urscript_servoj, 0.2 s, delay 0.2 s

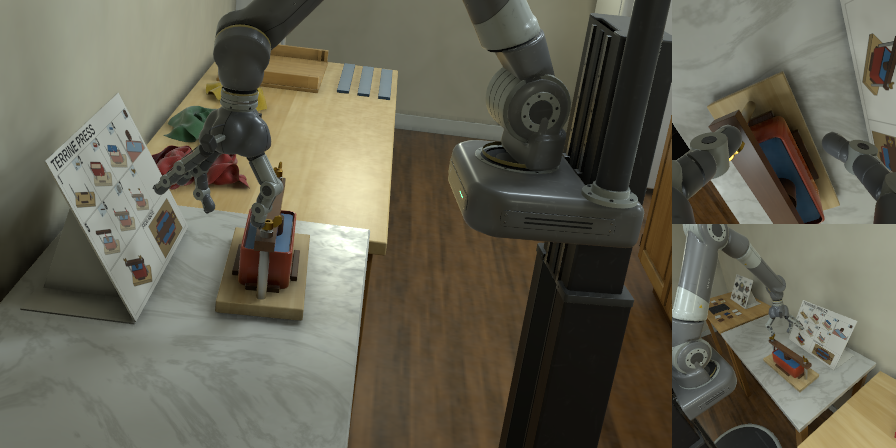R joints -8 25 3 112 -16 51 29, 547 96 1023, -1 0 -100, 87 -49 0, 73, tips 0 -51 175, 30 125 157, 0 45 176, -30 125 157. Torso joints 839. Base. Camera 500 1676 1654, -8 -92 -38, -99 4 11
servoj([-0.1473, 0.4375, 0.0566, 1.9503, -0.2722, 0.8869, 0.5050])
rq_move(134)
set_thumb([0.000, -0.051, 0.175])
set_index([0.030, 0.125, 0.157])
set_middle([0.000, 0.045, 0.176])
set_ring([-0.030, 0.125, 0.157])
set_torso([0.839])
set_base([0.000, 0.000, 0.0000])

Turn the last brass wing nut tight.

servoj([-0.0560, 0.4033, 0.1128, 2.0118, -0.2889, 0.8522, 0.2228])
rq_move(138)
set_thumb([0.000, -0.048, 0.175])
set_middle([0.000, 0.046, 0.177])
set_base([0.000, 0.000, -0.0002])
